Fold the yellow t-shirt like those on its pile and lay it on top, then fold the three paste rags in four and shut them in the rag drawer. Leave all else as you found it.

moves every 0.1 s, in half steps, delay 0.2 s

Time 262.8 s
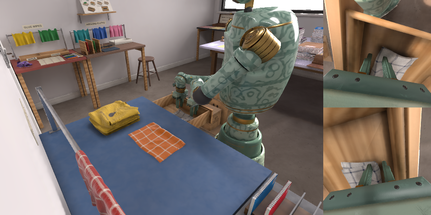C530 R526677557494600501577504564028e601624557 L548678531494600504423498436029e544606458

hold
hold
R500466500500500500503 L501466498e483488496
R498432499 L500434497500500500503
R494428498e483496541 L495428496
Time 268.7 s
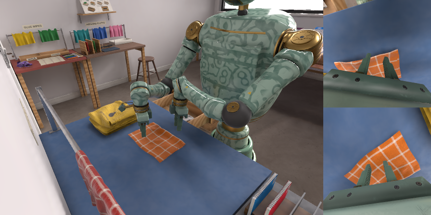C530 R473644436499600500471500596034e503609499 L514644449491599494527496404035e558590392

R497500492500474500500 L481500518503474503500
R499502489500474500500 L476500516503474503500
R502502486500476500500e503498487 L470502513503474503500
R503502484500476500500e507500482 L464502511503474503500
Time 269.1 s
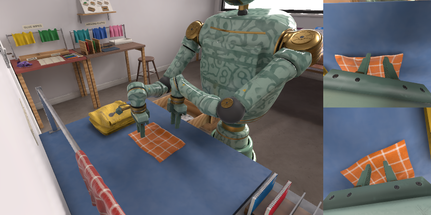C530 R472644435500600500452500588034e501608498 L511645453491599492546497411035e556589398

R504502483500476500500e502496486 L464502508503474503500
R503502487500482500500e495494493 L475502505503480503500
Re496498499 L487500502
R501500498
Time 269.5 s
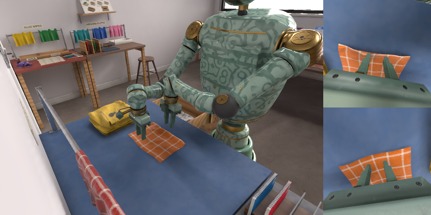C530 R472645431500600500437500577034e501607495 L503646455491599492563500422035e553589403

hold
hold
hold
hold
R503500500
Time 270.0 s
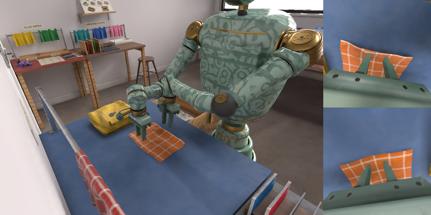C530 R473645431500600500435500576034e501607495 L502646455491599493564500423035e553589404

hold
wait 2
R500506494501498498500 L494508492
R499514489504498495503e498492485 L485514484
R501518487502500494500e499492483 L482518484
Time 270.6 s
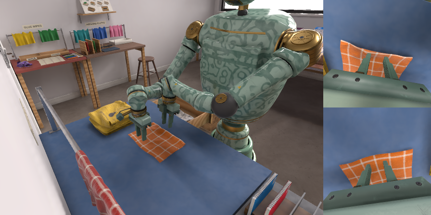C530 R473646430500600501435500576034e501607494 L501646455491599493564500423035e553589403

R499520492502500494500 L485520487499498502500
R501520496503500497500 L489520491
R502498501500500500500 L502498501500500500500
R500490503
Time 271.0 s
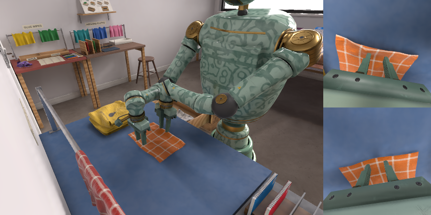C530 R473650428505600503435501576037e502606490 L498651452491599492565500424035e554590405

hold
hold
hold
L500500500
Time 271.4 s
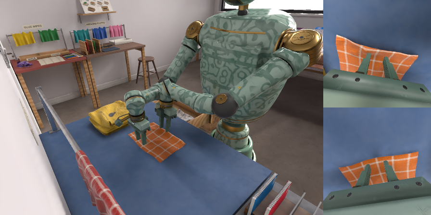C530 R472649429504600503435501576037e502606491 L498650452491599492565500424035e554589404

hold
R500498500e488494508
Re480488511
R498500499501500498500 L500500500496500505500
R500500497503500497500 L503502500492500509500
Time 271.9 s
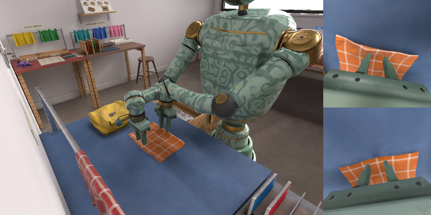C530 R473649429504600503435500576037e499604492 L498650452491599492565500424035e554589404

R501502496503500497500 L503504500492500512500
R500506497504500495500 L500506500491500513500
R500508500 L498508499491500511500
R502510501501500498500 L496510499495500506500
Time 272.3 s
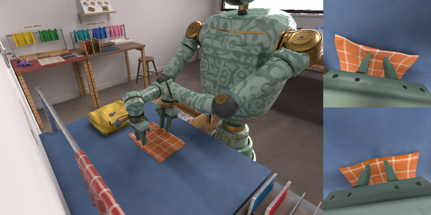C530 R472650428506600505435500576037e499603490 L499650452484598487565501424035e554590404

R503518500 L495516496499500504500
R501522498 L494522495
R502516501 L495518496
R500506503 L498506499
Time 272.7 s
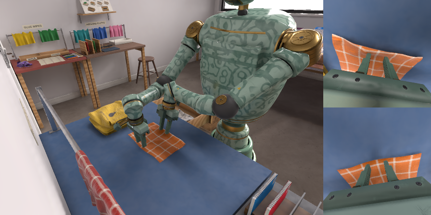C530 R473653428508599506435500576037e500604489 L498654451479596484565501424035e555592405

hold
hold
hold
R500500500 L500500500
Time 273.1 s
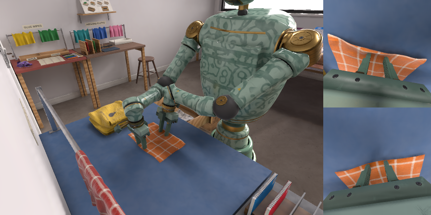C530 R472655428508600506435500576037e501604489 L497655451479596484565502424035e555592405

R500502500 L500502500
R503502500
R503502500 L500502500
R505502504 L505502504
R511502509 L512502508
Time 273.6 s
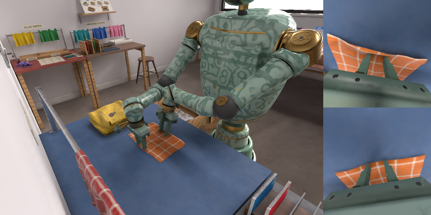C530 R473655428508600506435500576037e501604489 L497656451479596484565502424035e555592405

R514502512 L515502510
R515502513 L514502512
R516504512501500498497 L514504512
R515504510501500498509 L515506513
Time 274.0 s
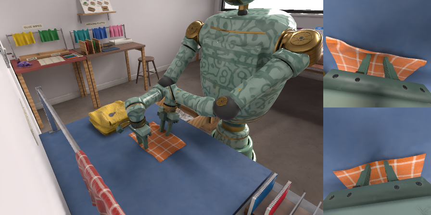C530 R475656430507600506435500576037e502606492 L499656452479596484565501424035e556593406

R514502512 L516506512
R515502513 L518506513
R512502511 L512506511
L506506505
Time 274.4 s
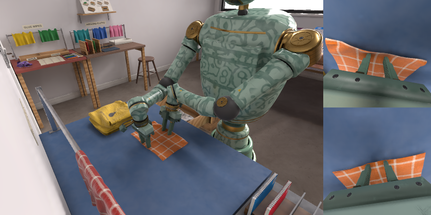C530 R478656432508599506435500576036e503608495 L502656455478596483564501424035e557594406

hold
hold
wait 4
L503504503500498500492
hold
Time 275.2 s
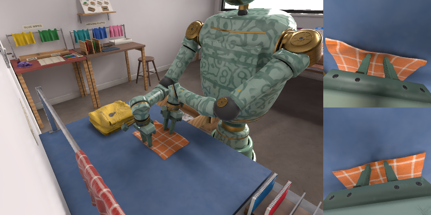C530 R479656433508599506435500576036e503608495 L502656455479596483565501424035e557594406

hold
hold
L502506501503500500492
hold
L502504501
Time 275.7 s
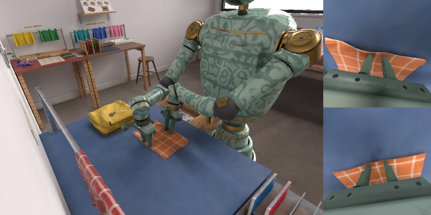C530 R479656433508599506435500576036e503608495 L503656455479596483565501424020e557594407

hold
L500504503500500500492
hold
hold
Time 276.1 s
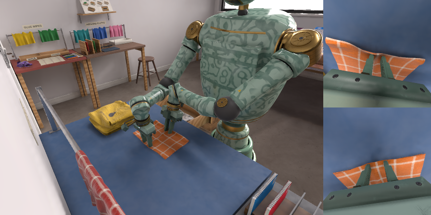C530 R479656433508599507435500576036e503608495 L503656455479596483565501424012e557594407

hold
L502506501501500498494
L502504501501500498494
hold
hold
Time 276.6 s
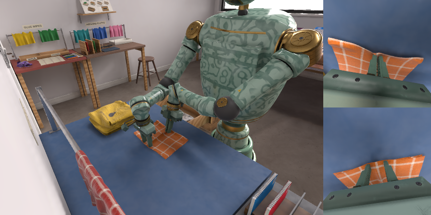C530 R479656433508599507435500576036e503608495 L503656456479596483565501424004e557594407

hold
hold
L502506501
hold
hold
L502504501
hold
hold
hold
hold
hold
L500506500
hold
L502504501
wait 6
L500506500
hold
L502504501
hold
hold
hold
hold
hold
L500506500
hold
L502504501
hold
hold
hold
hold
hold
L500506500
hold
L502504501
hold
hold
hold
hold
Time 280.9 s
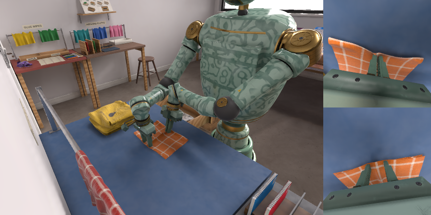C530 R479656433508599507435500576036e503608495 L503656456479596483565501424004e557594407

hold
L500506500
hold
L502504501
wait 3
R502492501500500500503 L502496501
R504482501500500500507 L502486501
R503480503e500500500 L500478500
R505484504500500500503e504504501 L500476500500500500495
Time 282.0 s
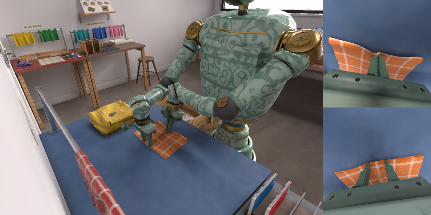C530 R479654433508599506435500576043e502608496 L503654456479596483565501424003e557594406

R507488504e503504503 L502478501
R506492505e500502503 L502484501
R503496503e493496505 L500490500
R502498501e486492507
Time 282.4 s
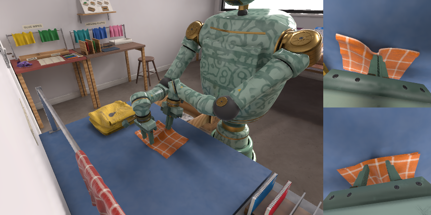C530 R480652434508599506435500576046e503609497 L503650456479596483565501424002e556593405

R502498501500500500504e486492507 L502498501
R504496501 L502490501
R506496505 L502484501
L503490500
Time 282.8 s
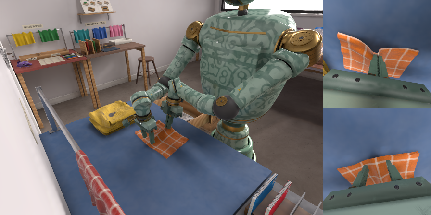C530 R481651434508599506435500576050e501607498 L503649456479596483565501424002e555592405

hold
hold
hold
hold
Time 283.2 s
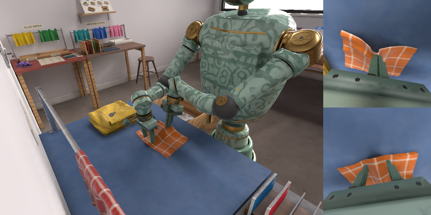C530 R481651435508599507435500576050e501608499 L503648456479596483565501424002e555592405

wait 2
Re492494503
Re485490505
R498502499 L500498500500500503500
R500508497 L500498500499500504500
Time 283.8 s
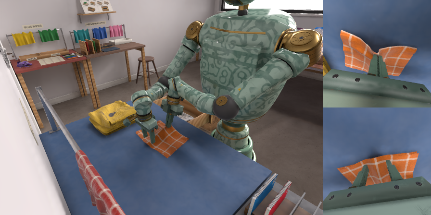C530 R481651435508599507435500576050e499607499 L503648456479596483565501424002e555592405

R500512497 L502500501496500505500
R500512497e515510492 L502500501496500505500
R500512497e515508492 L502498501496500505500
R500512497e507502495 L500498500496500505500
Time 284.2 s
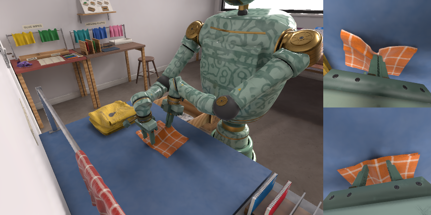C530 R481653434508599507435500576050e501608498 L503648456477595482565501424002e555592405

R501508498e501500498
Re498500499 L500500500499500502500
R500500500
hold
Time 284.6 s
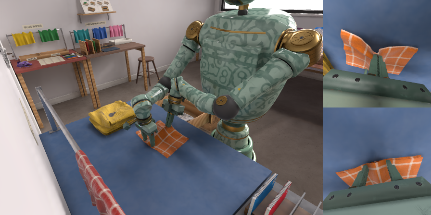C530 R481656434508599507435500576050e501608498 L503648456474594480565501424002e555592405

hold
R500500500
R502504501
R502506501
R502508501
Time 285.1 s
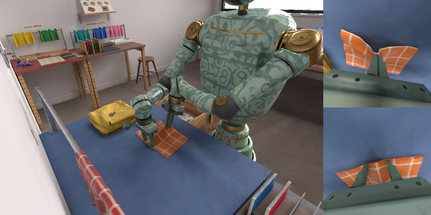C530 R481656434508599506435500576050e502608498 L503648456474594480565502424002e555592405

R502508501e496498502
R502508501
hold
hold
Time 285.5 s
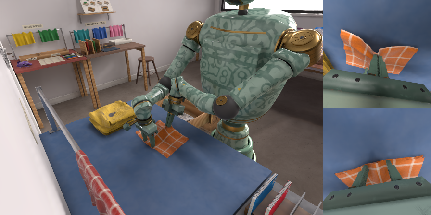C530 R481656434508599506435500576050e501608498 L503648456474594480565502424002e555592405

R502508501501502498494
hold
R502506501
hold
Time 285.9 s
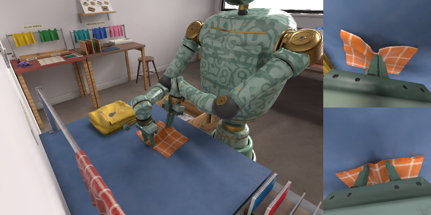C530 R481656434508599506435500576045e501608498 L503648456474594480565502424002e555592405

R502506501500500500495
hold
R500506503500500500494
hold
hold
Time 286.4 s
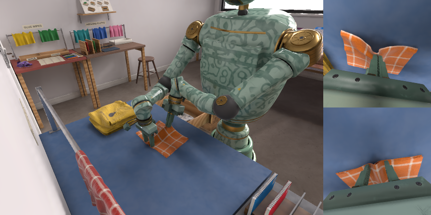C530 R481656434508599506435501576035e501608498 L503648456474594480565502424002e555592405

hold
R502506501503500500494
hold
R500508503500500500494
R500506503
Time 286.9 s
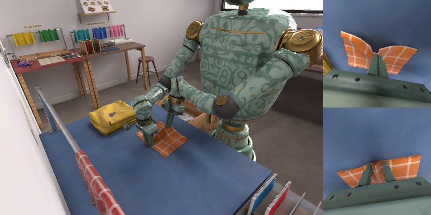C530 R481656434508599507435500576029e501607497 L503648456474594480565502424002e555592405

hold
hold
R500508503501500498494
hold
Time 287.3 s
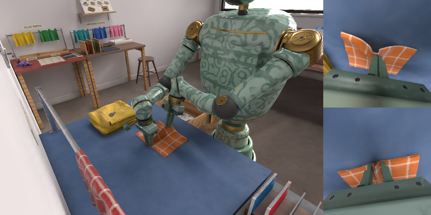C530 R481656434508599506435500576018e501608498 L503648456474594480565502424002e555592405

R500506503500500500494
L500500500
R500506503502500501493
R502506501503500500493
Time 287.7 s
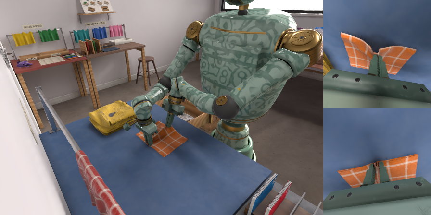C530 R481656434508600506435501576013e501608498 L503648456474594480565502424002e555592405

R500508503
hold
R500506503500500500500
hold
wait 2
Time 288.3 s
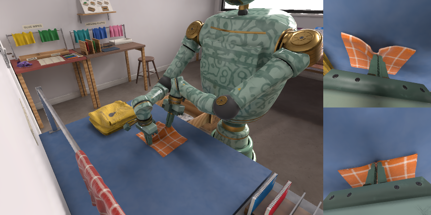C530 R481656433508600506435500576005e501608498 L503648456474594480565502424002e555592405

R500508503
hold
hold
R500506503
hold
hold
hold
hold
R500508503
hold
R500506503
hold
hold
hold
R500508503
hold
hold
R500506503
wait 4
R500508503
hold
hold
R500506503
hold
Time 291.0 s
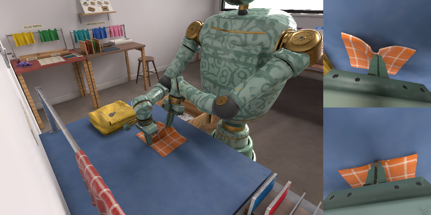C530 R481656433508600506435500576005e501608498 L503648456474594480565502424002e555592405

hold
hold
hold
R500508503
hold
hold
R500506503
hold
hold
hold
hold
R500508503
hold
hold
R500506503
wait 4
R500496503 L500498500
R500486503 L500496500
R502476501 L500494500
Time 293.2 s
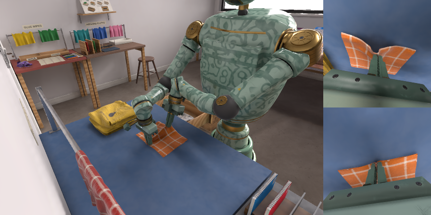C530 R481656434508599507435500576005e501608498 L503648456474594480565502424002e555592405

R500472500e497496497 L502494501
R500474500e498498496 L502494501
R501476498e495496496 L500494500
R498474499e493492496 L500492500
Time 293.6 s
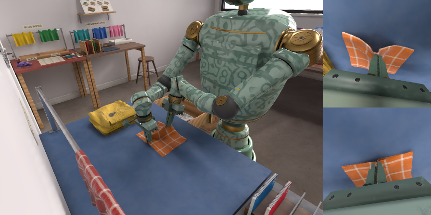C530 R481650434508599507435500576005e500607498 L503646456474594480565502424002e555592405

R498476499e493492496 L500492500
R500484500
hold
hold
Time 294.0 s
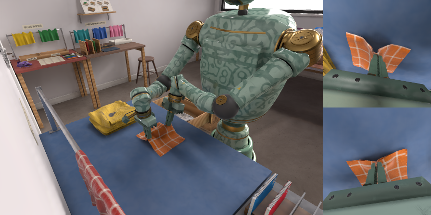C530 R481646434508599507435500576005e498605497 L503645456474594480565502424002e555591405

hold
hold
R503482500 L504482501503500497500
R503464500e490492499 L509466502504500495500
R504456501499500502500 L509460502504500493500
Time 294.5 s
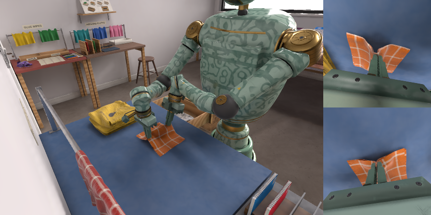C530 R481645434508599507435500576005e498605497 L503644456475595480565502424002e555591405

R506456500 L509460502504500493500
R504456501 L507460504504500493500
R507458501498500499500 L509460502504500493500
R507458501497500500500 L509458502505500494500
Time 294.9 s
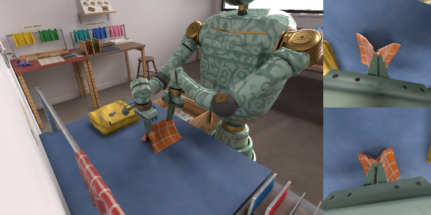C530 R482635434507600506435500576005e493601498 L505635456479596483565501424002e553587403

R506456502 L509458502505500494500
R506458502 L509460502502500494500
R506458502500500500500 L510460504502500494500
R506456502499500502500 L510458504504500495500
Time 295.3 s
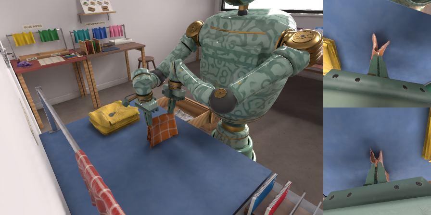C530 R483626434507600505435501576005e488596499 L507626457483598487565501424002e550581401

R506460502 L510460504504500495500
R504476501 L506476502
R502492501
L502500501501500498500
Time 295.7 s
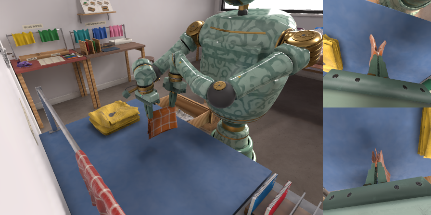C530 R485618435506600504435500576005e484591499 L508618457486598489565501424002e547575399

hold
hold
hold
hold
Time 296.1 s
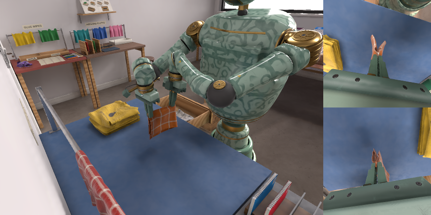C530 R484618435506600504435501576005e484591499 L508618457486598489565501424002e547575399

hold
hold
hold
hold
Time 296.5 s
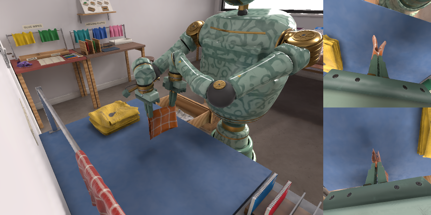C530 R484618435506600504435501576005e484591499 L508618457486598489565501424002e547575399

hold
hold
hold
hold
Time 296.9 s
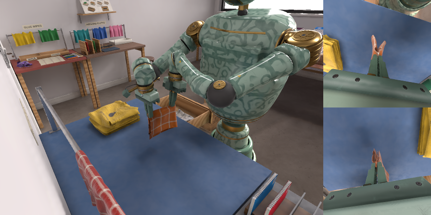C530 R484618435506600504435501576005e484591499 L508618457486598489565501424002e547575399

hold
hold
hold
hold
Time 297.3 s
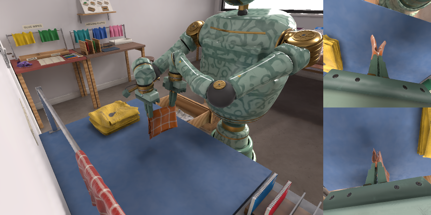C530 R484618435506600504435501576005e484591499 L508618457486598489565501424002e547575399

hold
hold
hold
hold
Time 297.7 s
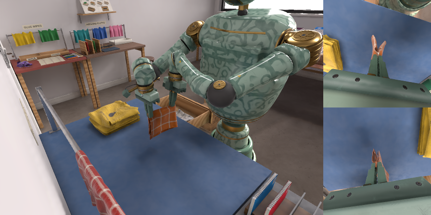C530 R484618435506600504435501576005e484591499 L508618457486598489565501424002e547575399

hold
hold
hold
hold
B499500495
